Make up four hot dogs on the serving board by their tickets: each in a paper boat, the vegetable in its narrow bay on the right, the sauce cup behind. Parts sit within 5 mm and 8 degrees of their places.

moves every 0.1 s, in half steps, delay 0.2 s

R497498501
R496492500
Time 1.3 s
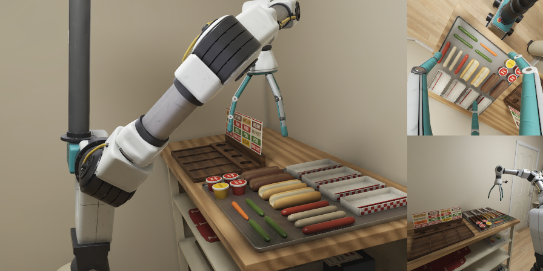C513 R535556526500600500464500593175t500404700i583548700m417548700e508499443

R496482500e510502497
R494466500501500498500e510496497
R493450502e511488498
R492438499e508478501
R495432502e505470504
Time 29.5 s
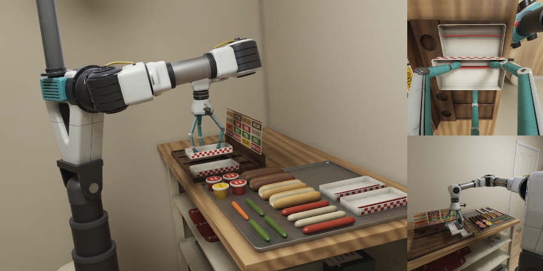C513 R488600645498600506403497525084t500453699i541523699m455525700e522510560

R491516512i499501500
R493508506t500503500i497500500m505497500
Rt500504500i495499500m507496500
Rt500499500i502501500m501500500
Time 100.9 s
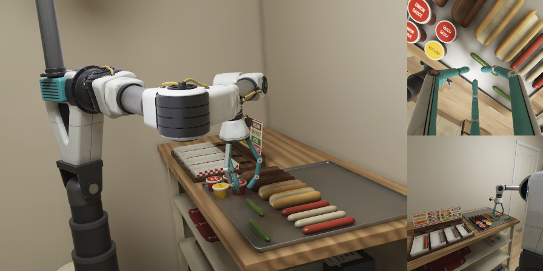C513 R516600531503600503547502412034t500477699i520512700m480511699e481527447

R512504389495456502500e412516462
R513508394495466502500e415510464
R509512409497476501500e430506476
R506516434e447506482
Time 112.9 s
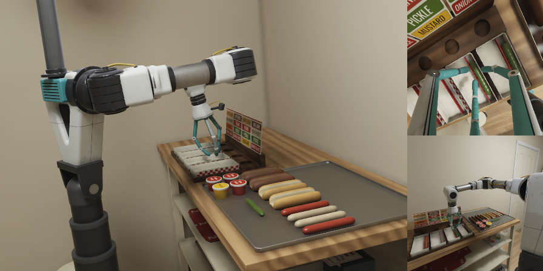C513 R498601643519598502433515427034t500477699i520512700m480511700e523514560

R522492393494458504500
R519500398494454504500
R520502403492452503500
R519500405494452504500
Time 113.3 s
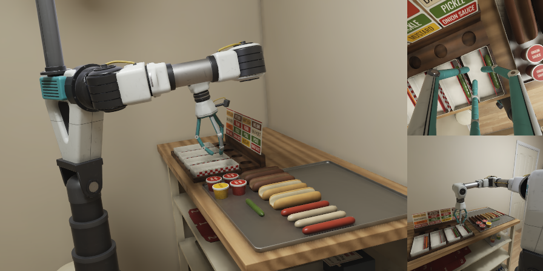C513 R502599626517598504447513416034t500477699i520512700m480511700e527513541

R519500405494452504500
R519500405494452504500
R519500405494452504500
R519500405494452504500
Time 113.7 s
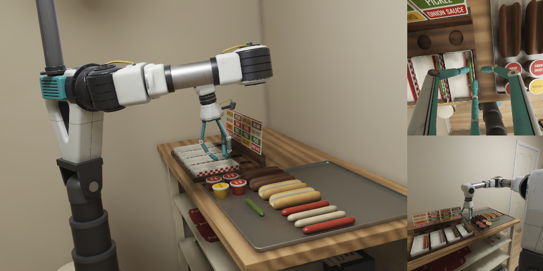C513 R506599611514599506471509405034t500477699i520512700m480511700e527514523

R519500405494452504500
R519500405492452503500
R519500405492452503500
R519502405492452503500
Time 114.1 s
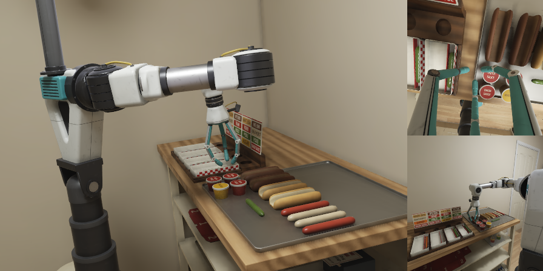C513 R509599595510599506498506400034t500477699i520512700m480511700e524516504

R519502405494452504500
R519500405494452504500
R519500405494452504500
R519500405494452504500
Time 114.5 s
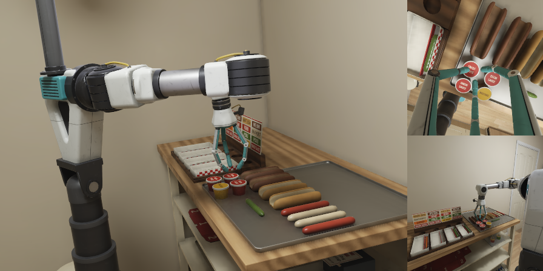C513 R512600579506600505525503403034t500477699i520512700m480511700e518518487

R519500405494452504500
R519500405494452504500
R520500403494452504500e434520415
R520504403495456502500e429522417
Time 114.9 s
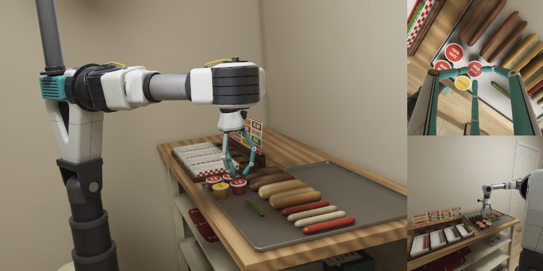C513 R516600564503600503549501413034t500477699i520512700m480511700e509520472

R520508403495464502500e427522423
R517512417497476501500e432520436
R512516436497486501500
R507516460
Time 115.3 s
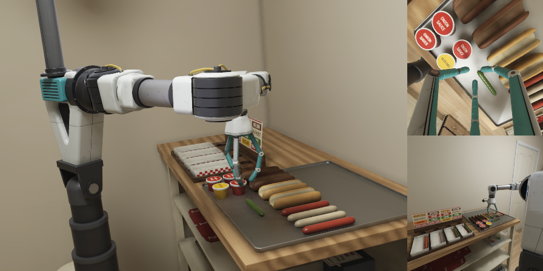C513 R519602548500600501568500427034t500477699i520512700m480511700e498523460

R502514477
hold
R498504495
hold
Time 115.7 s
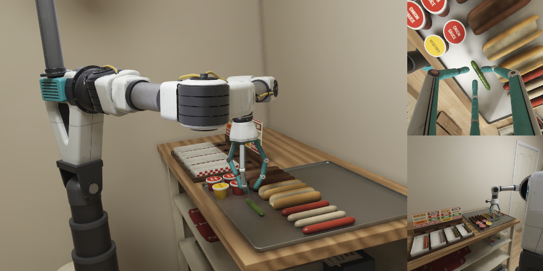C513 R521604541500600500571500430034t500477699i520512700m480511700e494524456

hold
hold
hold
R497512501
R497528501
